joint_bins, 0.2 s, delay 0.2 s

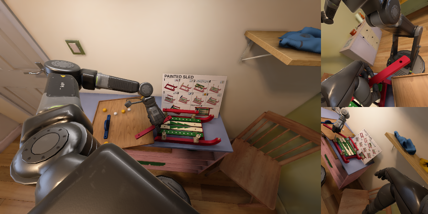R joints 73 59 -30 78 95 -103 -36, 471 -399 410, 0 0 -100, 57 82 0, 96, tips 15 -12 123, 21 106 124, 4 106 125, -13 107 122, -28 104 102. L joints 88 70 -113 113 119 -58 -85, 298 248 125, 0 0 -100, 37 93 0, 8, tips 17 -31 106, 18 -63 108, 6 -45 63, -10 -42 56, -22 -42 51. Torso joints 369. Base. Head 34 49. Camera 57 44 659, 54 37 -75, 57 -82 0

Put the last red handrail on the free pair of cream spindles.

129 128 128 128 128 128 128 255 128 128 128 128 128 128 128 128 128 128 128 128 128 128 128 134 85 133 106 139 106 112 0 128 128 128 128 128 128 128 128 128 128 128 128 128 128 128 127 128 128 128 128 128
